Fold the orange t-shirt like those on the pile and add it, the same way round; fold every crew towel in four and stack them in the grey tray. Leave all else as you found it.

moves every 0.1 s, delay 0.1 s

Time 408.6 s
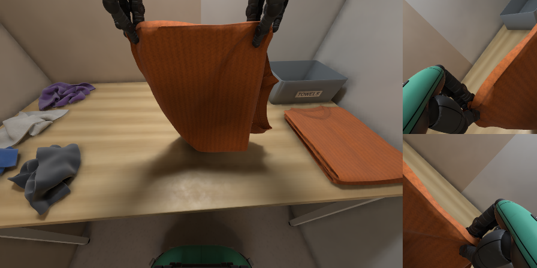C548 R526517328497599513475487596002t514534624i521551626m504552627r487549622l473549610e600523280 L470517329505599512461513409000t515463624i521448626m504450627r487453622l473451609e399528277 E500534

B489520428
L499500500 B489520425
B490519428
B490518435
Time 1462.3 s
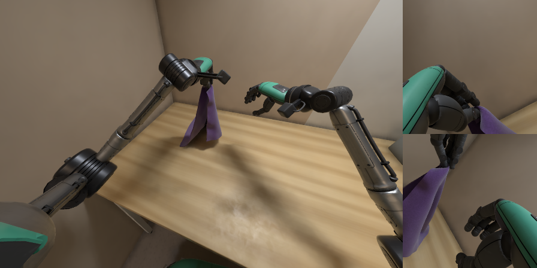C541 R545565360475585547459447574035t515522624i521572625m504572625r488573622l473575609e596583255 L507549374520581556474559424000t514461625i522445627m503451627r487453622l472451609e428574297 E511534

hold
hold
hold
hold
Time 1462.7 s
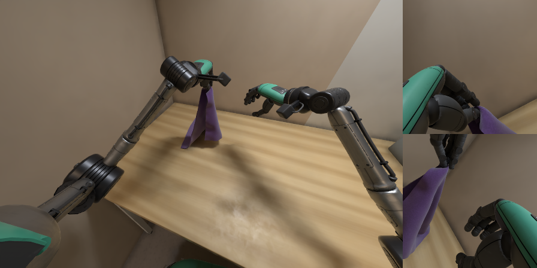C541 R545566360474585546459447574035t515522624i521572625m504572625r488573622l473575609e596582254 L507550374519581555474558423000t514461625i522445627m503451627r487453622l472451609e432576295 E511534

R500499499
hold
hold
hold
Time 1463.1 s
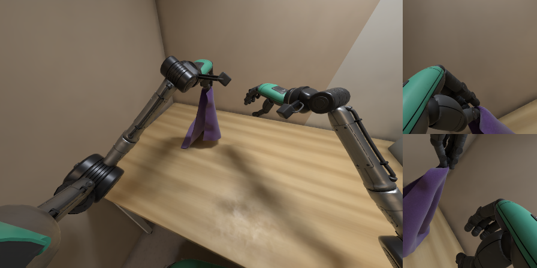C541 R545566360474585546459447574035t515522624i521572625m504572625r488573622l473575609e596582254 L507550374519581555474558423000t514461625i522445627m503451627r487453622l472451609e432576295 E511534

hold
hold
hold
hold
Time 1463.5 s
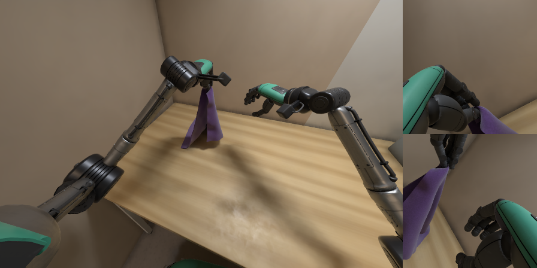C541 R545566360475585546459447574035t515522624i521572625m504572625r488573622l473575609e596582254 L507550374519581555474559423000t514461625i522445627m503451627r487453622l472451609e432576295 E511534

hold
hold
hold
hold
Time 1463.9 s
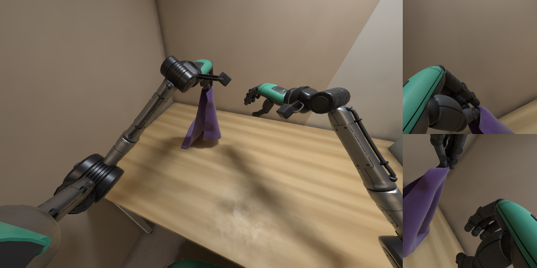C541 R545566360475585546459447574035t515522624i521572625m504572625r488573622l473575609e596582254 L507550374519581555474559423000t514461625i522445627m503451627r487453622l472451609e432576295 E511534

hold
hold
hold
hold
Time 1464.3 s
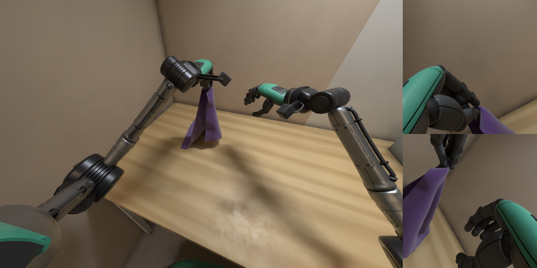C541 R545566360475585546459447574035t515522624i521572625m504572625r488573622l473575609e596582254 L507550374519581555474558423000t514461625i522445627m503451627r487453622l472451609e432576295 E511534

hold
hold
hold
Re507494499
